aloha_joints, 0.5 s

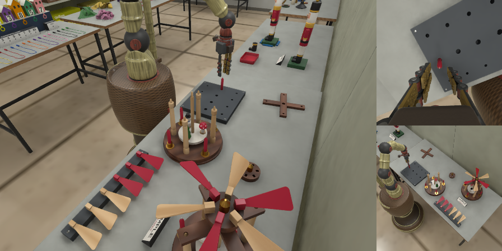R joints -32 1 36 106 0 37 56, 417 246 118, 0 0 -100, -40 -92 -1, 39. Torso joints 194. Base. Camera 814 -846 726, -38 65 -66, 87 48 -3
[-0.563, 0.011, 0.623, 1.852, 0.005, 0.646, 0.974, 0.29, 0.194, 0.000, 0.000, 0.000]

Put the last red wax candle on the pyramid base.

[-0.557, 0.100, 0.685, 1.823, 0.006, 0.529, 0.965, 0.29, 0.194, 0.000, 0.000, 0.000]
